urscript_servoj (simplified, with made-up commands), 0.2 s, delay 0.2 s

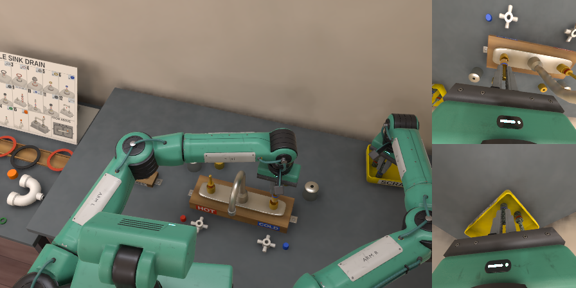R joints 98 60 -109 62 -81 81 -142, 656 -611 56, 1 0 -100, 62 79 1, 8. L joints 97 -18 -89 67 -83 92 -106, 490 -265 142, 0 1 -100, 21 98 1, 8. Torso joints 572. Base. Camera -222 -188 1260, 61 8 -79, 9 -100 -3
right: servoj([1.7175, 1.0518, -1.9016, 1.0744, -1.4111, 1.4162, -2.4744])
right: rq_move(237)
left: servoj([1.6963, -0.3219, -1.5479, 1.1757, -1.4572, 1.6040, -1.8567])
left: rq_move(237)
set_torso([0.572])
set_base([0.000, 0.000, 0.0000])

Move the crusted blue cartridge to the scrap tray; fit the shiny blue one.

right: servoj([1.7142, 1.0514, -1.9016, 1.0729, -1.4085, 1.4140, -2.4763])
right: rq_move(255)
left: servoj([1.6696, -0.3212, -1.5711, 1.1824, -1.4747, 1.5806, -1.8532])
left: rq_move(255)
set_base([0.000, 0.000, 0.0004])
